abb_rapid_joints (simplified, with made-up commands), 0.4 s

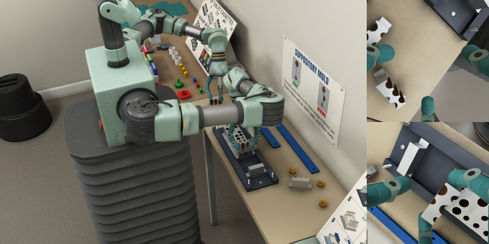R joints 83 8 -102 101 -144 130 138, 417 -64 105, 0 -42 -91, 0 91 -42, 53, tips 0 -30 144, 34 15 146, -34 15 146. L joints 76 61 -91 102 -100 82 -96, 434 271 99, -12 -39 -91, -29 -87 41, 85, tips 0 50 147, 44 -25 146, -44 -25 146. Torso joints 455. Base. Camera -49 -1193 1164, 16 78 -61, 96 -28 -10
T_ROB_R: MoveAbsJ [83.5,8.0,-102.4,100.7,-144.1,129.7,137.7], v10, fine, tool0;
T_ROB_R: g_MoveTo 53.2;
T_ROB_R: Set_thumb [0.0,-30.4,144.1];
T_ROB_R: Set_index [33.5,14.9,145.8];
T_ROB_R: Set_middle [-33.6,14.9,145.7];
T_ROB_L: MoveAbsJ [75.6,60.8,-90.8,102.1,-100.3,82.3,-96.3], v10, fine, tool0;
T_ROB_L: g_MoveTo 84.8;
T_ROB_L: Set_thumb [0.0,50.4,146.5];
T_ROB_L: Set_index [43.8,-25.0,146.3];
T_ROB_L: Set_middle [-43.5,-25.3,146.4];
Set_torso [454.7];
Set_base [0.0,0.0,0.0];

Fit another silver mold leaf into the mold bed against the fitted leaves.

T_ROB_R: MoveAbsJ [83.7,8.0,-102.5,100.9,-144.0,129.6,137.4], v10, fine, tool0;
T_ROB_R: g_MoveTo 38.3;
T_ROB_R: Set_thumb [0.0,-29.6,143.7];
T_ROB_R: Set_index [21.6,12.2,142.9];
T_ROB_R: Set_middle [-21.7,12.2,142.8];
T_ROB_L: MoveAbsJ [76.2,65.1,-92.0,96.5,-97.5,86.9,-111.9], v150, fine, tool0;
T_ROB_L: g_MoveTo 85.2;
T_ROB_L: Set_index [44.2,-24.9,146.3];
T_ROB_L: Set_middle [-43.6,-25.2,146.4];
Set_base [0.1,0.2,0.0];
